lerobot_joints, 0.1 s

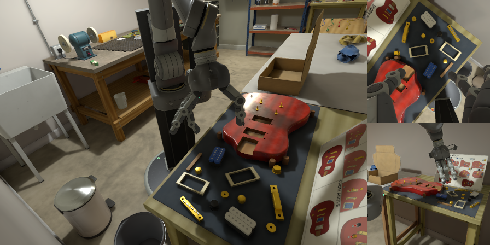R joints -9 -1 -3 119 -15 52 96, 536 49 1030, 29 2 -96, -21 -97 -9, 106, tips 0 -70 176, 30 124 157, 0 59 178, -30 124 157. Torso joints 674. Base. Camera 995 -121 1386, -81 13 -58, 24 96 -11
{"j1.pos": -9.0, "j2.pos": -1.0, "j3.pos": -2.7, "j4.pos": 119.5, "j5.pos": -14.6, "j6.pos": 51.8, "j7.pos": 96.3, "grip.pos": 69, "thumb_x.pos": 0.0, "thumb_y.pos": -70.2, "thumb_z.pos": 176.4, "index_x.pos": 30.3, "index_y.pos": 124.3, "index_z.pos": 156.7, "middle_x.pos": 0.0, "middle_y.pos": 58.7, "middle_z.pos": 178.0, "ring_x.pos": -30.3, "ring_y.pos": 124.3, "ring_z.pos": 156.7, "t1.pos": 673.8, "forward.pos": 0.0, "left.pos": 0.0, "turn_left.pos": 0.0}

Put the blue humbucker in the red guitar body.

{"j1.pos": -9.3, "j2.pos": -1.9, "j3.pos": -2.1, "j4.pos": 122.5, "j5.pos": -14.4, "j6.pos": 50.2, "j7.pos": 103.6, "grip.pos": 57, "thumb_x.pos": 0.0, "thumb_y.pos": -61.7, "thumb_z.pos": 175.4, "index_x.pos": 30.3, "index_y.pos": 124.4, "index_z.pos": 156.6, "middle_x.pos": 0.0, "middle_y.pos": 46.8, "middle_z.pos": 178.0, "ring_x.pos": -30.3, "ring_y.pos": 124.4, "ring_z.pos": 156.6, "t1.pos": 673.7, "forward.pos": 0.0, "left.pos": 0.0, "turn_left.pos": 0.0}
